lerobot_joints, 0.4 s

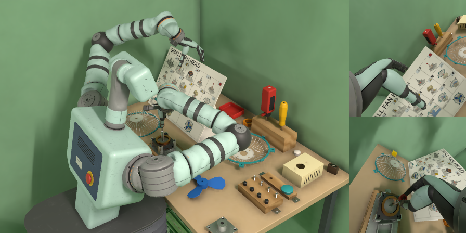R joints 104 25 -58 119 97 -94 86, 351 139 138, -9 5 -100, 50 87 0, 6, tips 13 26 104, 13 52 105, 6 37 53. L joints 136 83 -84 102 -110 92 -166, 554 222 312, 0 0 -100, -99 17 0, 81, tips 13 10 103, 18 -89 104, 3 -90 105. Torso joints 128. Base. Camera -286 -1021 1006, 43 72 -54, 84 -54 -5
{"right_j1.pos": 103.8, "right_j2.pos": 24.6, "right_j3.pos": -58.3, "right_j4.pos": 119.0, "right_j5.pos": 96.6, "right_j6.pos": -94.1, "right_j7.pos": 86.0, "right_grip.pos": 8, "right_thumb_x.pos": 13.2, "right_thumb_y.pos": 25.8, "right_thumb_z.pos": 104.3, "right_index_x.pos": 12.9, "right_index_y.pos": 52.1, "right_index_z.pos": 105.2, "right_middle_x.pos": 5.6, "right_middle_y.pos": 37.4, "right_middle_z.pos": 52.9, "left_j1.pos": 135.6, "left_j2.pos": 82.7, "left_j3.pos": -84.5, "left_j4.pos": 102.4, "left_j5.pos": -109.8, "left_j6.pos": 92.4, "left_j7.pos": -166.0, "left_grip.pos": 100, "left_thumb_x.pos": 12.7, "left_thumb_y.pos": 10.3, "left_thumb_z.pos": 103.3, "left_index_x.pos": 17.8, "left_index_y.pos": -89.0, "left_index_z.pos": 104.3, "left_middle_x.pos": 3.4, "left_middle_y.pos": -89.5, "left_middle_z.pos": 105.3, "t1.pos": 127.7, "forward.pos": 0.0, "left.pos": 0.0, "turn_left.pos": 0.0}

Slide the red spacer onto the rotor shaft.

{"right_j1.pos": 102.5, "right_j2.pos": 24.2, "right_j3.pos": -59.3, "right_j4.pos": 119.3, "right_j5.pos": 94.6, "right_j6.pos": -93.6, "right_j7.pos": 85.9, "right_grip.pos": 0, "right_thumb_x.pos": 13.8, "right_thumb_y.pos": 36.7, "right_thumb_z.pos": 101.3, "right_index_x.pos": 14.8, "right_index_y.pos": 42.6, "right_index_z.pos": 102.4, "right_middle_x.pos": 5.6, "right_middle_y.pos": 37.5, "right_middle_z.pos": 52.8, "left_j1.pos": 135.6, "left_j2.pos": 82.7, "left_j3.pos": -84.5, "left_j4.pos": 102.4, "left_j5.pos": -109.8, "left_j6.pos": 92.4, "left_j7.pos": -166.0, "left_grip.pos": 100, "left_thumb_x.pos": 12.7, "left_thumb_y.pos": 10.3, "left_thumb_z.pos": 103.3, "left_index_x.pos": 17.8, "left_index_y.pos": -89.0, "left_index_z.pos": 104.3, "left_middle_x.pos": 3.4, "left_middle_y.pos": -89.5, "left_middle_z.pos": 105.3, "t1.pos": 127.7, "forward.pos": 0.1, "left.pos": -0.1, "turn_left.pos": 0.0}
